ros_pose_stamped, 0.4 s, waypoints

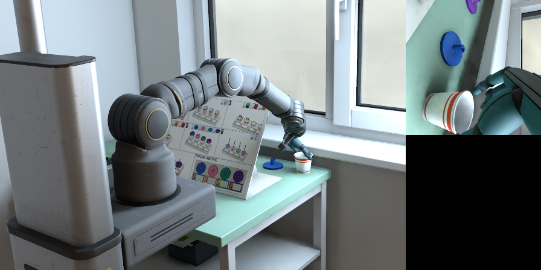R 727 1 60, 49 -27 -83, 49 87 0, 47, tips 13 -2 104, 13 80 105, 5 37 62. Base. Camera -748 -835 640, 74 61 -29, 62 -78 -6
pose: {position: {x: 0.7265, y: 0.0012, z: 0.0604}, orientation: {x: 0.242, y: 0.926, z: -0.073, w: 0.282}}
gripper: {position: 0.0472}
thumb: {thumb_x: 0.0132, thumb_y: -0.0015, thumb_z: 0.1038}
index: {index_x: 0.0129, index_y: 0.0799, index_z: 0.1050}
middle: {middle_x: 0.0051, middle_y: 0.0367, middle_z: 0.0623}
base: {forward: 0.0000, left: 0.0000, turn_left: 0.000}

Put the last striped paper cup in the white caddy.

pose: {position: {x: 0.7271, y: 0.0003, z: 0.0514}, orientation: {x: 0.242, y: 0.925, z: -0.072, w: 0.283}}
gripper: {position: 0.0424}
thumb: {thumb_x: 0.0132, thumb_y: 0.0034, thumb_z: 0.1038}
index: {index_x: 0.0129, index_y: 0.0759, index_z: 0.1050}
middle: {middle_x: 0.0051, middle_y: 0.0367, middle_z: 0.0624}
base: {forward: 0.0000, left: -0.0002, turn_left: 0.000}
